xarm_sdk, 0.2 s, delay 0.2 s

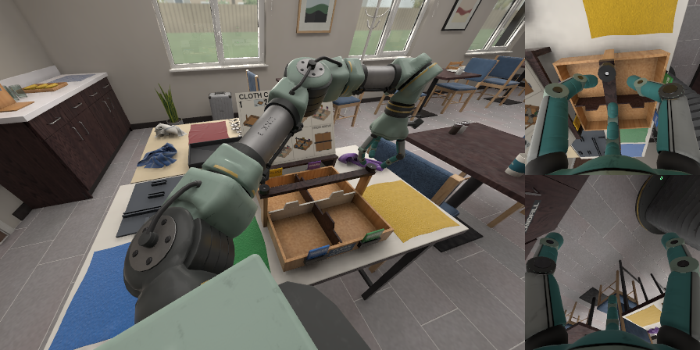R 335 -408 241, 0 0 -100, 0 100 0, 142, tips 0 -82 147, 71 41 147, -71 41 147. L 621 279 217, -1 0 -100, 16 -99 0, 50, tips 0 33 146, 29 -16 147, -29 -16 146. Base. Head 58 40. Camera 71 71 548, 40 65 -64, 85 -53 0
right.set_servo_cartesian([334.9, -407.5, 240.7, 179.9, -0.1, -180.0])
right.set_gripper_position(850)
right.move_thumb(0.0, -81.8, 146.7)
right.move_index(70.7, 40.8, 146.7)
right.move_middle(-70.7, 40.8, 146.7)
left.set_servo_cartesian([621.0, 279.5, 216.6, -179.7, 0.3, 9.1])
left.set_gripper_position(298)
left.move_thumb(0.0, 32.6, 146.3)
left.move_index(28.9, -16.3, 146.7)
left.move_middle(-28.8, -15.9, 146.3)
base.move(0.0, 0.0, 0.0)
head.move(58.0, 40.0)

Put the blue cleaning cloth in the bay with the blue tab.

right.set_servo_cartesian([334.9, -407.3, 240.7, 179.9, -0.1, -180.0])
left.set_servo_cartesian([564.9, 272.3, 232.6, -179.6, 0.2, 28.5])
left.set_gripper_position(299)
left.move_thumb(0.0, 33.5, 145.9)
left.move_index(28.8, -16.3, 146.8)
left.move_middle(-28.9, -15.9, 146.4)
base.move(0.0, -0.2, 0.0)
